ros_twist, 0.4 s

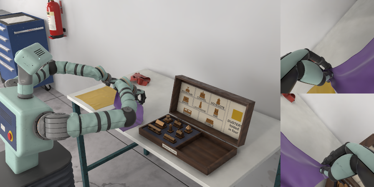R 675 -73 121, 18 0 -98, 98 -1 18, 0, tips 14 37 103, 18 46 104, 4 41 103. L 677 139 120, 17 -1 -98, -98 1 -17, 0, tips 14 -43 101, 19 -47 105, 3 -38 103. Base. Camera -373 -1291 953, 59 68 -43, 75 -66 -3

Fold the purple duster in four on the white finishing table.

right_twist: {linear: {x: -0.003, y: 0.001, z: 0.008}, angular: {x: 0.00, y: 0.03, z: 0.00}}
right_gripper: {position: 0.000}
right_thumb: {thumb_x: 0.000, thumb_y: 0.000, thumb_z: 0.000}
right_index: {index_x: 0.000, index_y: 0.000, index_z: 0.000}
right_middle: {middle_x: 0.000, middle_y: 0.000, middle_z: 0.000}
left_twist: {linear: {x: -0.001, y: 0.001, z: 0.010}, angular: {x: 0.00, y: 0.02, z: 0.00}}
left_gripper: {position: 0.000}
left_thumb: {thumb_x: 0.000, thumb_y: 0.000, thumb_z: 0.000}
left_index: {index_x: 0.000, index_y: 0.000, index_z: 0.000}
left_middle: {middle_x: 0.000, middle_y: 0.000, middle_z: 0.000}
cmd_vel: {linear: {x: 0.000, y: 0.000}, angular: {z: 0.000}}
